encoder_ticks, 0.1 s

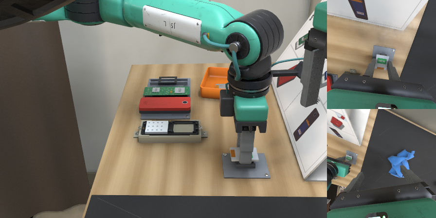R joints -30 127 27 96 121 -80 21, 561 -451 213, 0 0 -100, 0 -100 0, 110. L joints 88 -20 -91 51 -92 89 -141, 582 -250 35, 1 2 -100, -53 -85 -2, 35. Torso joints 515. Camera 213 -684 452, 38 77 -51, 88 -47 -5
1708,3492,2360,3138,3423,1139,2289,110,3046,1819,1009,2630,998,3057,448,35,515

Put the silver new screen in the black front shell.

1708,3493,2360,3138,3423,1139,2290,110,3058,1871,1017,2716,1004,3067,483,1,515
